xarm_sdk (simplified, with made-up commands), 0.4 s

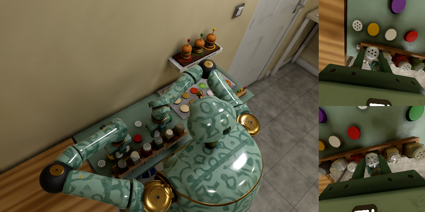R 355 -16 124, 0 0 -100, 0 -100 0, 38. L 367 195 124, 1 0 -100, 0 -100 0, 38. Base. Camera -96 442 1144, 44 -44 -78, -62 -78 9
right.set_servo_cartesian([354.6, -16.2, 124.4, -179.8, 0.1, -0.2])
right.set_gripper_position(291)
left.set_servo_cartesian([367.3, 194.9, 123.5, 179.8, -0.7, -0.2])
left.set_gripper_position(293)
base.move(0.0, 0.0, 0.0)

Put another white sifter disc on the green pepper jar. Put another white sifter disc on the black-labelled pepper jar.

right.set_servo_cartesian([355.3, -16.1, 124.1, -179.8, 0.1, -0.3])
right.set_gripper_position(247)
left.set_servo_cartesian([354.4, 197.0, 124.1, 180.0, -0.1, -0.1])
left.set_gripper_position(247)
base.move(0.1, 0.1, 0.0)
